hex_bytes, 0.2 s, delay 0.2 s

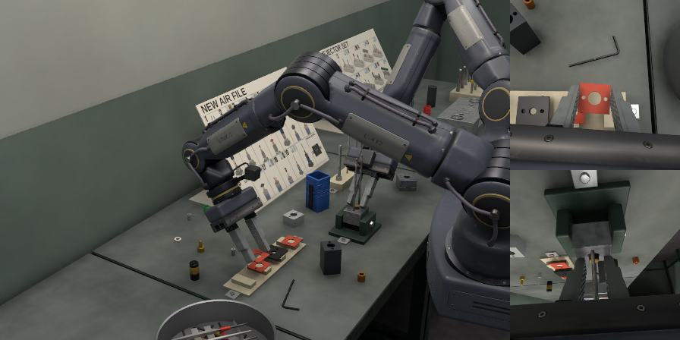R 224 644 1258, -37 74 -56, 83 0 -56, 21. L -7 649 1055, 45 82 -35, -61 0 -79, 37. Base. Camera 721, -1 41 91, 100 2 0

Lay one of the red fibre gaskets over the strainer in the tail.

8527F67077F78067F4CCA90F62471E81580D7F0B29800800800
